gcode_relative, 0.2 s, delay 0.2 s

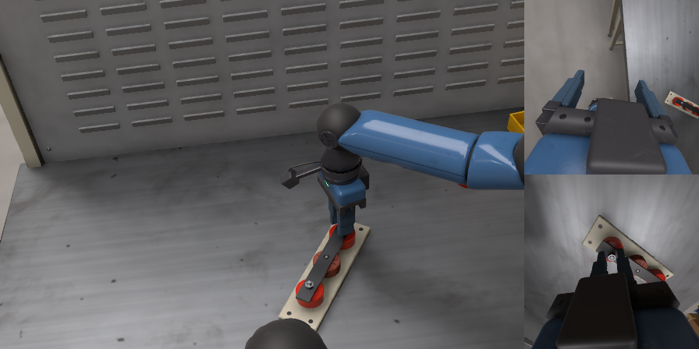R 650 -94 64, 0 0 -100, -89 45 0, 21. L 444 408 284, 45 24 -86, 53 -85 4, 94. Base. Camera 103 570 1002, 54 -49 -68, -72 -69 -9

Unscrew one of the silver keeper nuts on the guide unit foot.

T1 G91 G1 X0.0 Y0.0 Z0.0 A0.0 B0.0 C0.0 S0.2
